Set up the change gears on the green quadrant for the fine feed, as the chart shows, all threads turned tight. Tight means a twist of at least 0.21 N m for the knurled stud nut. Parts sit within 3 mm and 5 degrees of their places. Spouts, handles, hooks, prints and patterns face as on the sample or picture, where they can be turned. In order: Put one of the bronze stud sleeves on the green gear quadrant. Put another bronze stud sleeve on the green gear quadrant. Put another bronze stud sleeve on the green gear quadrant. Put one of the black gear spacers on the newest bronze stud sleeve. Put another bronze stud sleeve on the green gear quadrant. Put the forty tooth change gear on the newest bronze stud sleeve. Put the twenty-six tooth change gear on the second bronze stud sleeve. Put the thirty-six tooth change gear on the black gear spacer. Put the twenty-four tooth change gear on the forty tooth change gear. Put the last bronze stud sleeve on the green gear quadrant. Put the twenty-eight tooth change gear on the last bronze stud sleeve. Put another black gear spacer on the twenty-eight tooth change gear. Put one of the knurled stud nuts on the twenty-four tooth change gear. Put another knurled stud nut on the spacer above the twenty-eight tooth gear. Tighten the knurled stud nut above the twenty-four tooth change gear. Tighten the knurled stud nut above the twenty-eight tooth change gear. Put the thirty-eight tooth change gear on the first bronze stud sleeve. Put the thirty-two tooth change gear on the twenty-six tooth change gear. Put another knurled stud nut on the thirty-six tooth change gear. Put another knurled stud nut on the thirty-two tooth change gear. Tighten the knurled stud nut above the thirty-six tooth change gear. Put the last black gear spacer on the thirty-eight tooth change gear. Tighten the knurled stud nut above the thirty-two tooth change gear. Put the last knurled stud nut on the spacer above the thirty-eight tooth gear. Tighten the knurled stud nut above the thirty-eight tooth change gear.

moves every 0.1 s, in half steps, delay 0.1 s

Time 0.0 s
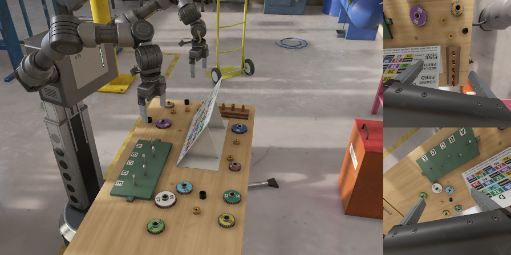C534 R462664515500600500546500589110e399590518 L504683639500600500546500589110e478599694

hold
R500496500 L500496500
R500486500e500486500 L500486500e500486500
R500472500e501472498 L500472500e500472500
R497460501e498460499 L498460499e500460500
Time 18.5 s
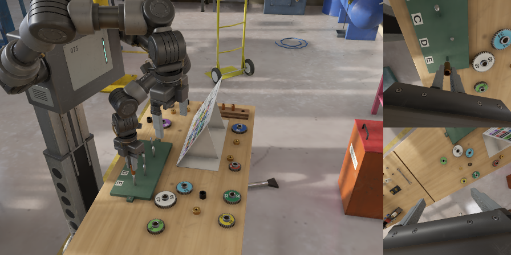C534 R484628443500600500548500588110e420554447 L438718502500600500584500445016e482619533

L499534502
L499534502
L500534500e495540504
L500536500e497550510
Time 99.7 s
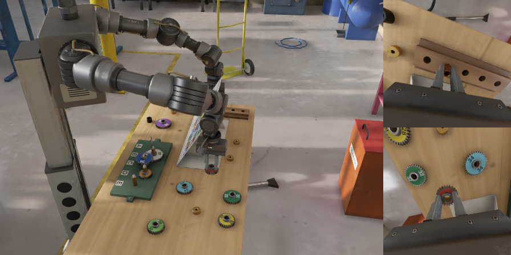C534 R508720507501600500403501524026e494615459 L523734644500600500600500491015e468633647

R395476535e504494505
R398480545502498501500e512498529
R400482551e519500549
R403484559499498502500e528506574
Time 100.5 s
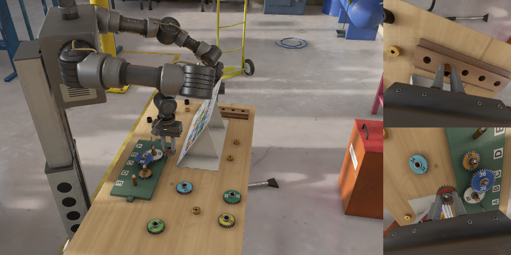C534 R469714528500600500402500522026e501616482 L523734644500600500600500491015e468633647

R434502571
R446504562
R456504552499498502500
R469508536
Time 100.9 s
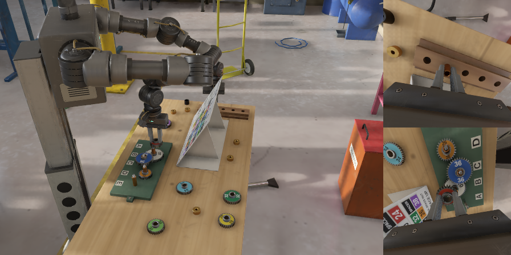C534 R456715543500600500402500520026e502620509 L523734644500600500600500491015e468633647

R481510524502500501500
R492510511
R498508504
hold
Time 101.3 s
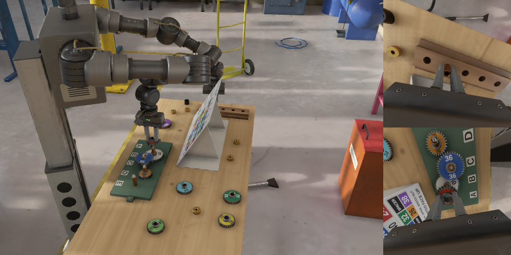C534 R453717547500600500402500520026e500624518 L523734644500600500600500491015e468633647

hold
R500500500
hold
hold
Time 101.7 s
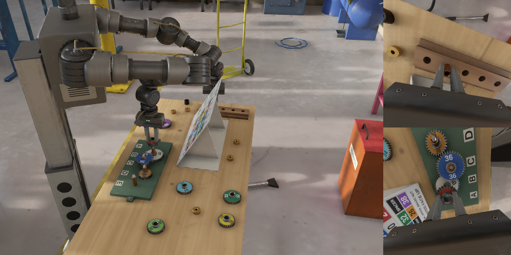C534 R453718547500600500402500520026e500624518 L523734644500600500600500491015e468633647

hold
R499518497498488499500
R499536497498480499500
R500538500500486500500e495530497
R500530500
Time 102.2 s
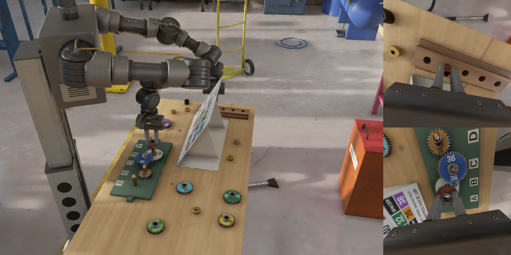C534 R453722547500600499401500512026e500628518 L522734644500600500600500491015e468633647

R500528500
R500528500
R500522500
R500514500
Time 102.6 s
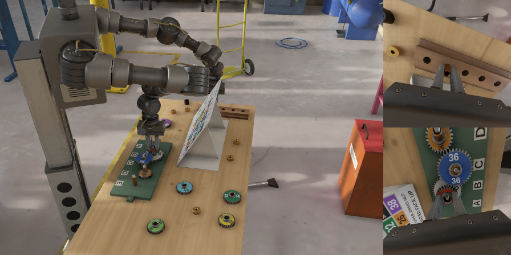C534 R453729547500600500401500510026e499633516 L523734644500600500600500491015e468633647

hold
hold
hold
R498502499500498500513
hold
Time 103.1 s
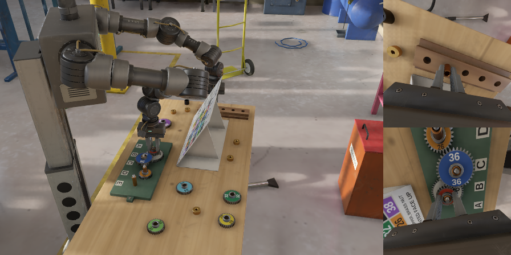C534 R453730547500600500401500510026e498635516 L522734644500600500600500491015e468633647

R498502499500500500500
hold
R500500500
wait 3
R500474500500500500504 L497472501
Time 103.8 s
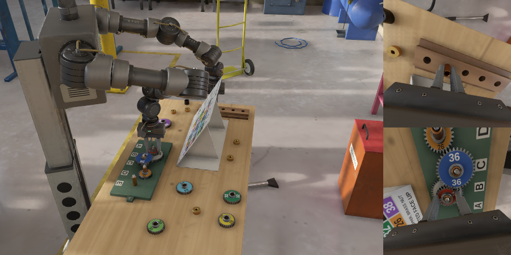C534 R453731547500600500401500510039e498635516 L522734644500600500600500491015e468633647

R502452496 L491448504
R517454482 L466438509
R532470458 L434444508
R550482436 L420450489
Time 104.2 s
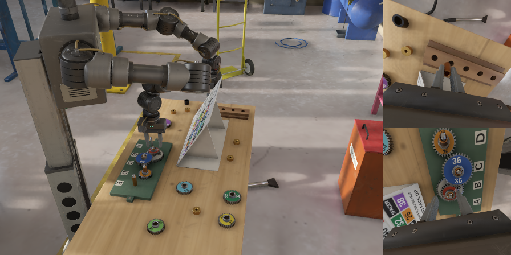C534 R455723544500600500401500510043e500629514 L518724645500600501600500491015e467625657

R564488419 L413458463e472458565
R572492409500498500500 L414470436499502502500e484470534
R573496407 L422478417
R572498409e474472363 L428484409
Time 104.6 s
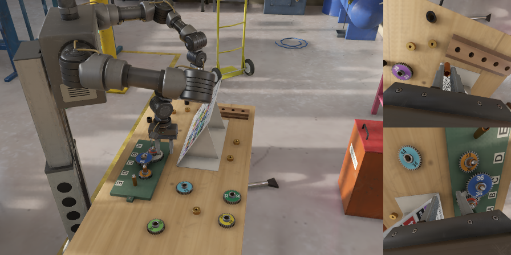C534 R469720527500600500400500509043e502623487 L500716636501600500599499490015e462616672

R571500411e465472375 L432486407
R569504414500498500500 L435488406
R571510414 L436490404
R571518414 L436490404
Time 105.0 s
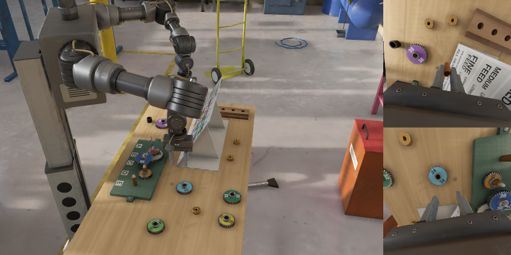C534 R485721508500600500400500509043e494618460 L485713616501600500599500490015e464615666

R570522415 L435490406
R571522414499498497500e458514439 L435488406499502502500
R571518414e465510452 L434488408e524486413
R570516415500498500500 L433488409e523476399
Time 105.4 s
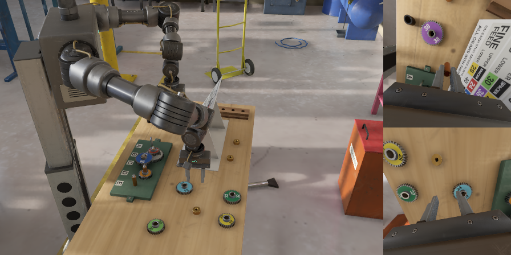C534 R500725489500600500400500508043e485619444 L472711595500600500599500489015e469617652

R570514415 L433490409e517482396
R569514414 L436492411e510498401
R566512420 L441492420
R559510432 L448494431
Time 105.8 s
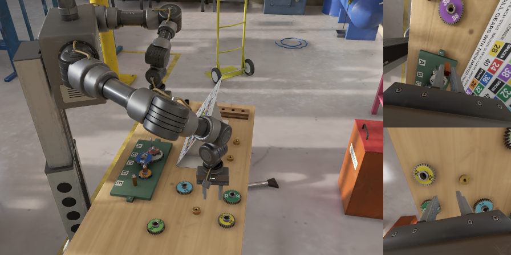C534 R515728470499600500400499507043e481619439 L458709576500600500599500489015e473614631

R548512444 L457498445
R535510460 L471500462
R523512474498498499500 L480504473
R511512488 L491508488
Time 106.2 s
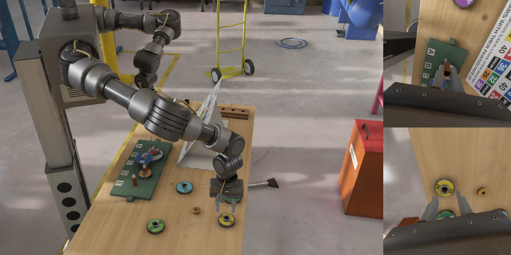C534 R525731459500600500400499507043e482621440 L449709565500600500599500489015e473616616

R504510497 L496508498
L499506502
hold
L500500500
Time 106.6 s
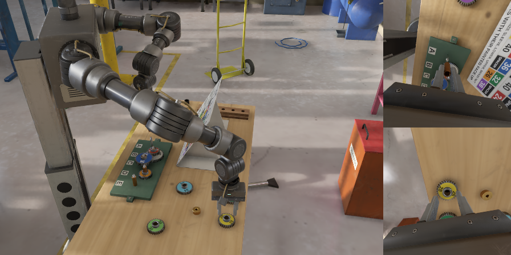C534 R526733458500600500400500506043e483622441 L449710564500600500599500489015e473617614

hold
hold
R498518499 L500524500
R498532499 L500548500
R498534499 L500548500
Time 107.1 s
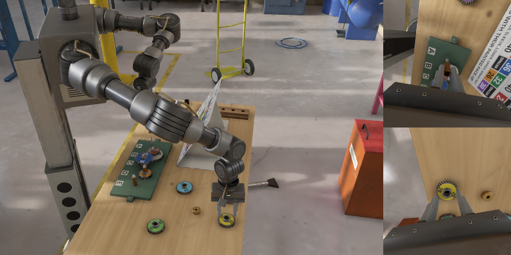C534 R525735458500600500400500506043e483623442 L449714564500600500599500489015e472619614

R500526500501500498500 L500534500
R500514500 L500530500
L498534499
L497536501
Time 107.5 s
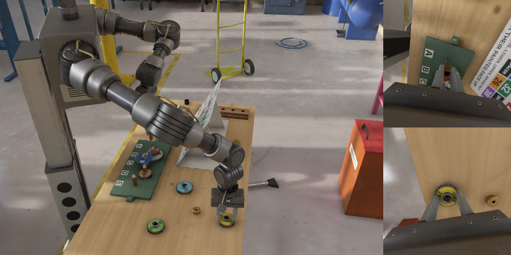C534 R525740458500600500400500506043e483627443 L449723564500600500599501489016e471628613

L499536502
L500536500
L500534500
L500524500
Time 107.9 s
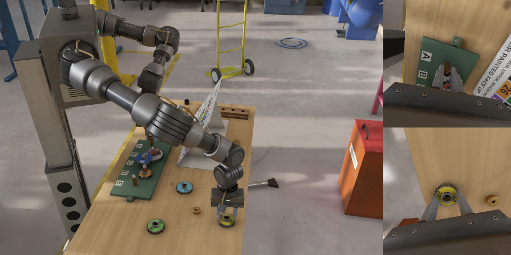C534 R525740458500600500400500506043e483627443 L449730564500600500599500489015e470633613

L499514502
hold
hold
hold
R500500500500500500460 L500502500500500500513
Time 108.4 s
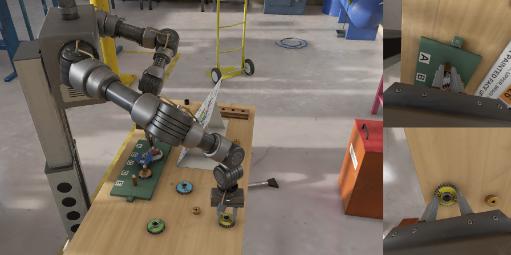C534 R525740458500600500400500506043e483627443 L449733564500600500599500489015e469635614

R500500500500500500460
R500500500500500500460
hold
R499500502500500500472
hold
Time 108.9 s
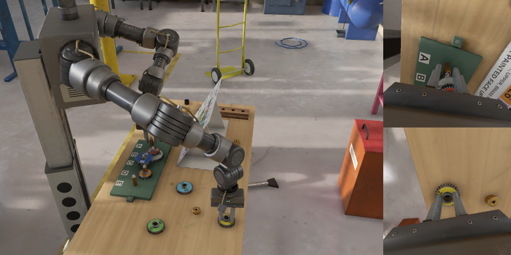C534 R525740458500600500400500506027e483627443 L449733564500600500599500489028e469636614

hold
hold
R491482513 L500472500
R479466530 L499448502
R461462552 L496448512
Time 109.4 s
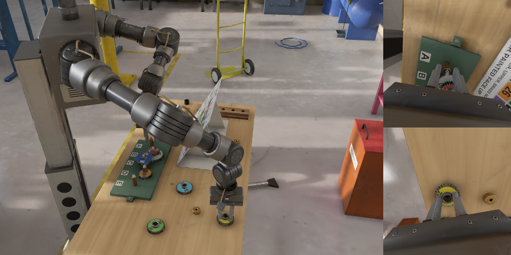C534 R524738460501600500400501506027e482626442 L449729564500600500599500489028e470634614

R444466574e499476493 L491460525
R436470586 L486472551
R434472589 L482484576
R436474590 L479494593
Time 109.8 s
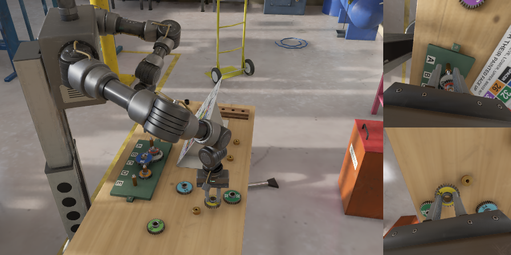C534 R512731475501600500400501506027e482621440 L447721571500600500599500489028e472628619

R434474589 L478498600
R432474588e528494537 L477500601
R433472587 L477500601
R436464586 L477500597
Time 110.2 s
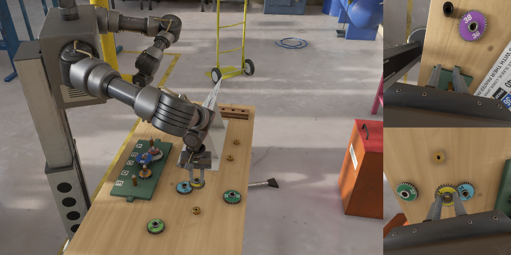C534 R498726494501600500400501506027e485621445 L442721593500600500599500489028e471627638

R436460586 L477500590
R438462587 L483504570
R437468589e545494594 L487508550
R438478587e542498609 L494508524
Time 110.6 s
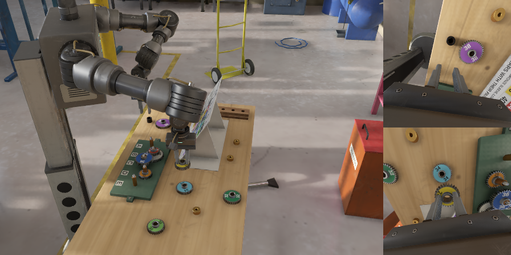C534 R484718513501600500400501506027e493620458 L438721610500600499599500489028e467628657

R437486589e538500625
R437492591 L500500500
R436494593
R436494593
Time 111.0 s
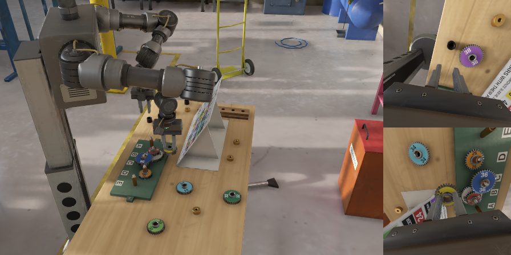C534 R470715533501600500400501506027e502620485 L437722612500600500599500489028e465629661

R436494593e498498644
R439498588499498502500e487484643
R444500579e478488626
R452500568502500501500e476498596
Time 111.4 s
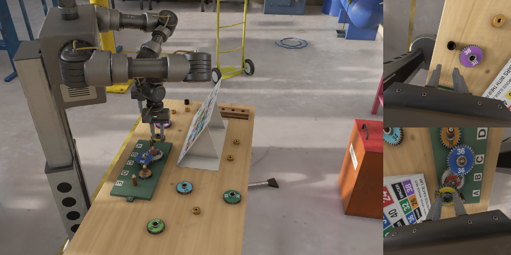C534 R457715552500600499400500505027e501620516 L437722612500600500599500489028e465629661

R462500554
R473504538
R482506525
R491508513
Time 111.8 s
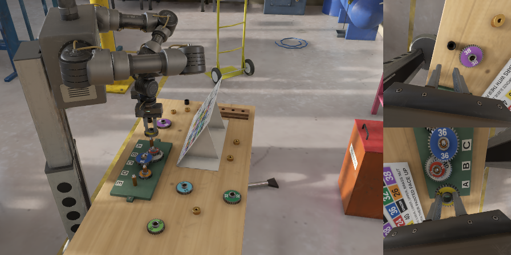C534 R449716563500600500400500506027e496621533 L437722612500600500599500489028e465629661

R497506505
R500504500
hold
hold
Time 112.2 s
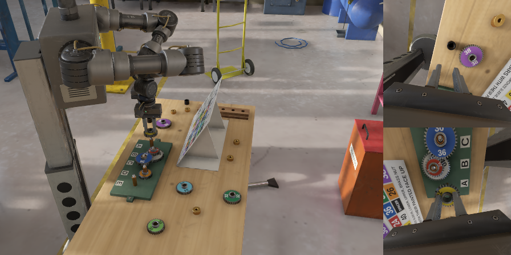C534 R449717564500600500400500506027e495623535 L437722612500600500599500489028e465629661

hold
R499518497500508500500
R499534497500516500500
R499534497500512500500
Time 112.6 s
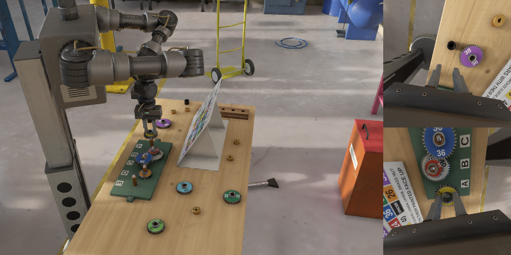C534 R449720564500600500400500510027e495624534 L437722612500600500599500489028e465629661

R501526498
R500520500
R499514502
R500506500
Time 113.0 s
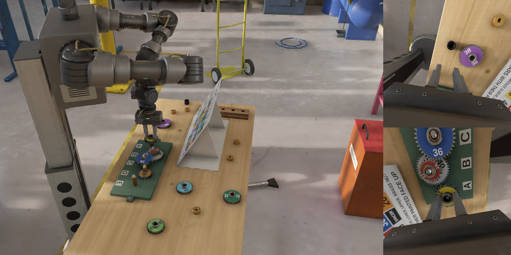C534 R449726564500600500401500513027e495631533 L437722612500600500599500489028e465629661

hold
hold
hold
R500528500
R499552502
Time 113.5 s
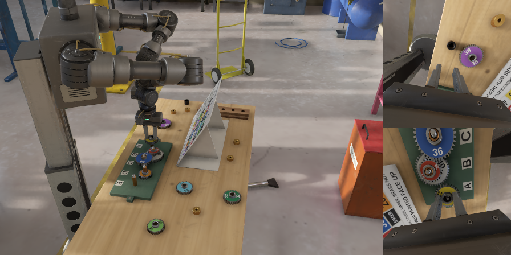C534 R449727564500600500401500513027e494633532 L437722612500600500599500489028e465629661

R501546498
R500524500
R500508500
hold
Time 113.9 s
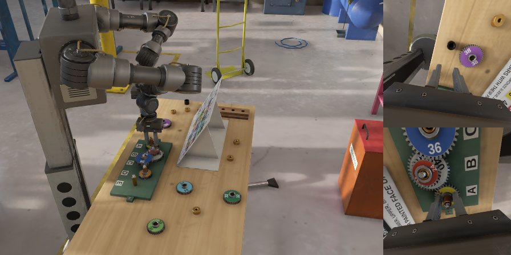C534 R449736564500600500401500513027e493639531 L437722612500600500599500489028e465629661

hold
hold
R500500500500500500512
hold
hold
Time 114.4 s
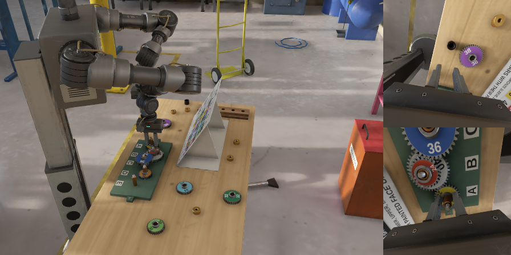C534 R449736564500600500401500513027e493639531 L437722612500600500599500489028e465629661

hold
hold
hold
R500470500500502500506e506468510 L502510522501500498515
R500438500500500500500e510444515 L507524542
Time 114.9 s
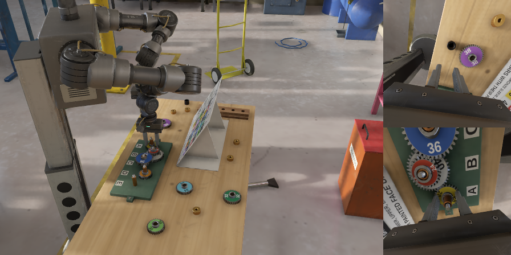C534 R449735564500600500401500513044e493637532 L437722612500600500599500489028e464629663

R506420501498496499500 L507532551500500500500
R517416498497492501500 L506536548
R537412490499486502500 L504534534
R555416482500480500500 L501528514
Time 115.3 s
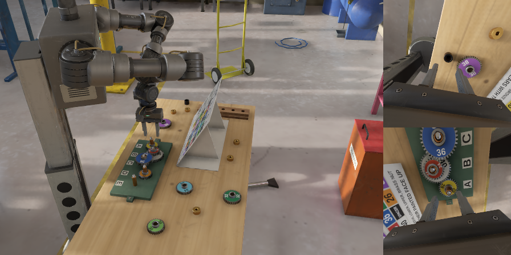C534 R452718564500600500400500509045e497620530 L439729623500600500599500489043e456634675

R567420477500476500500 L502520501e492512507
R571424477500474500500 L501512498e497506501
R574424481500472500500 L500506500e499502502
R573428482500472500500
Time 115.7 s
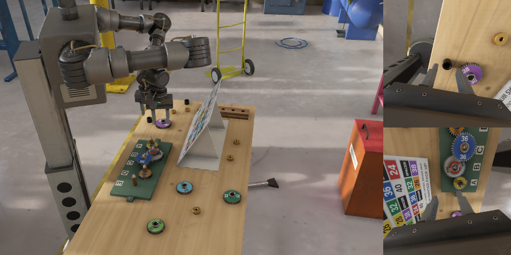C534 R466700559500600500400500491045e501603516 L439733623500600500599500489043e455636676

R578430481500470500500
R582434478500468500500e494438435
R586438476500468500500
R587442477500468500500
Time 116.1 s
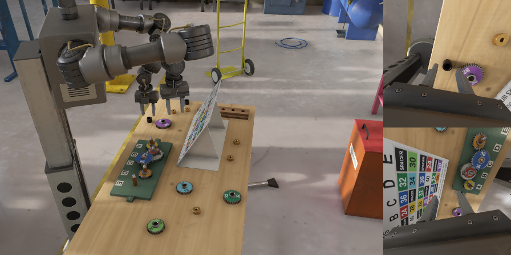C534 R483685555500600500405500468045e501589501 L439733624500600500599500489043e455636676

R589448478498466499500
R594454478498464499500
R598462478500464500500
R599472476500464500500e491478486
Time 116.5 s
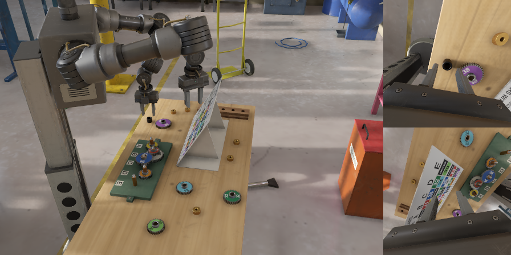C534 R501675550500600500415500448045e499584494 L439733624500600500599500489043e455636676

R602486475501466498500e496486500
R601504477501466498500e501502510
R591530483499466497500e507520520
R577554487499468497500e512536529
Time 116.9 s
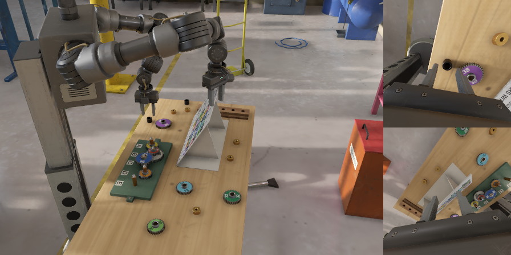C534 R522672545499600500431500428045e498582493 L439733624500600500599500489043e455636676

R556578494500468500500e514550528
R538596498501468498500e516562529
R521608502499468497500
R512612504499468497500
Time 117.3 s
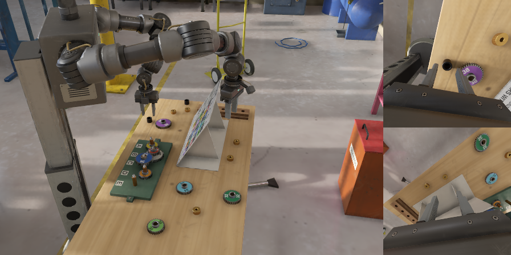C534 R536690543499600500452500412045e502595501 L439733624500600500599500489043e455636676

R501610507501470498500e508586518
R496610507501474498500e506586514
R494606506500476500500e501588519
R497598505500478500500e496584520
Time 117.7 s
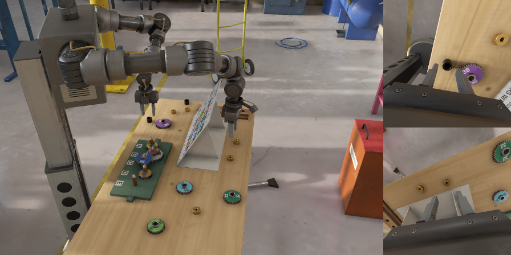C534 R537711544500600500469500405045e503609504 L439733624500600500599500489043e455636676

R496586503501482498500e495566518
R496568503501486498500e494556515
R496548503501492498500e495546509
R497536501500494500500e494536508
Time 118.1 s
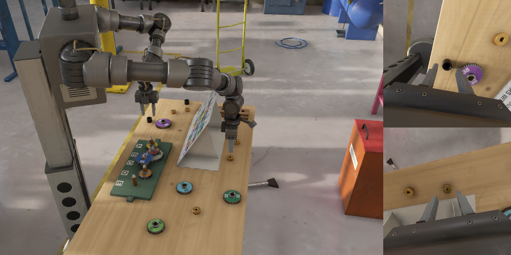C534 R537729545500600500483500401045e502624508 L439733624500600500599500489043e455636676

R500522500
R500514500
hold
hold
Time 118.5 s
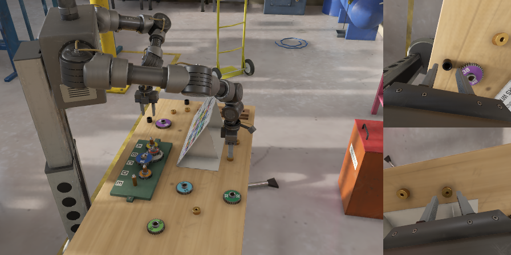C534 R536735545500600500486500401045e501629510 L439733624500600500599500489043e455636676

hold
R500518500 L501516498
R500534500 L501532498
R498538499 L501534498
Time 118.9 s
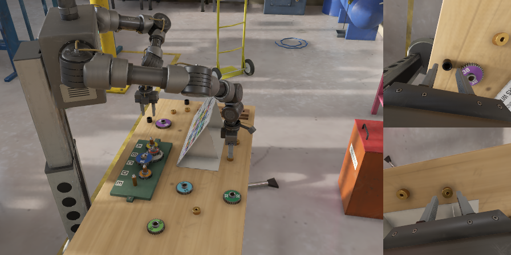C534 R537736545500600500486500401045e500631510 L439735624500600500599500489043e455637676

R500526500 L502526501
R500514500 L500514500
R500504500501500498500
hold
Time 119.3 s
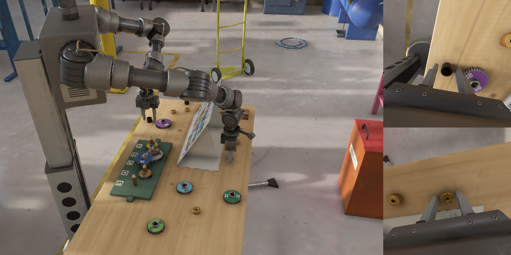C534 R537743545500600500486500401045e499636512 L439740624500600500599500489043e453642676

hold
R500500500500500500460 L500500500500500500460
R500500500500500500460 L500500500500500500460
R500498500500500500460 L500500500500500500460
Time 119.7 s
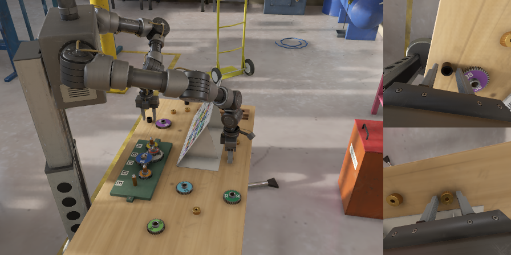C534 R536743545500600500486500401045e499636512 L439740623500600500599500489043e453642676

R500498500500500500460
hold
hold
L500500500500500500466
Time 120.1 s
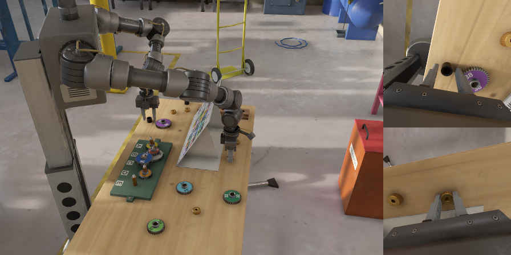C534 R536743545500600500486500401028e499636512 L439740623500600500599500489034e453642676

hold
hold
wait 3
L501480489
L503460474
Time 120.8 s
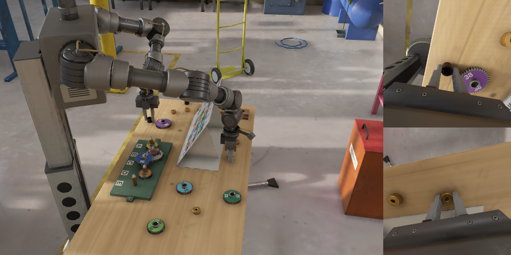C534 R536743545500600500486500401028e499636512 L439740623500600500599500489026e453642676

L508450447
L511452424e557468410
L514454410e559466395
L513456407e548468394
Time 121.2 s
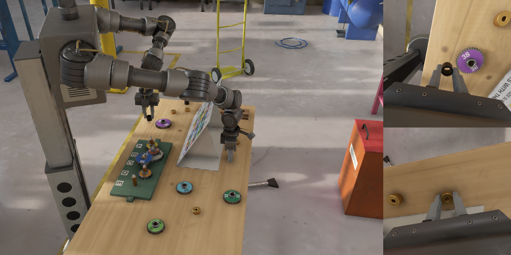C534 R536743545500600500486500401028e499636512 L441730611500600500599500489026e462636664

L510458405e539470394
L511460404e532464390
L511458404e528442388
L513456409e519438401
